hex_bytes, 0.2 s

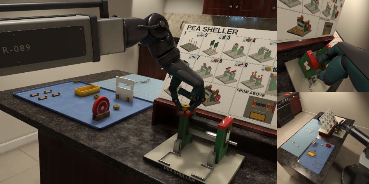R 148 233 672, 0 100 3, 99 0 -10, 18, tips 15 32 121, 24 64 123, 6 65 122, -8 28 70, -16 29 62. Base. Camera 381, 2 29 96, 100 -7 0

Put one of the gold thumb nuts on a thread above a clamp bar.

7FF802811800800800DA17F178D82380F85180D80285281C7FD8018187F97FD7EE800800800
